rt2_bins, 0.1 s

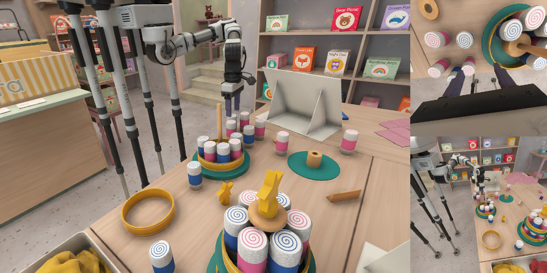R 574 53 931, 0 -1 -100, 14 -99 1, 67. Base. Camera 1027 -643 1274, -58 66 -49, 77 63 -6

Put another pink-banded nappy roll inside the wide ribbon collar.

0 137 143 122 128 128 128 101 128 128 128
